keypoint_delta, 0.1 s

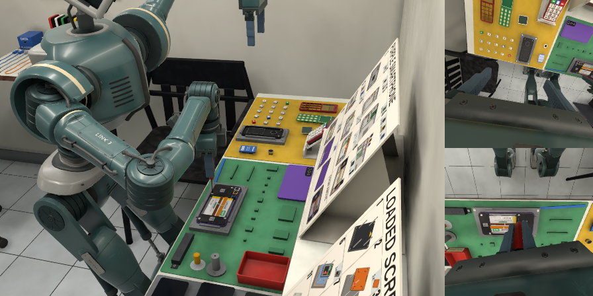R -74 666 1010, 0 100 1, 6 -1 100, 14. L 70 439 1368, 0 100 0, -29 0 -96, 110. Base. Camera 759, -3 51 86, 100 7 0

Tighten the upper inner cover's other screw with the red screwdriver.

R500501500496500515504500485 L500500500 B500500500
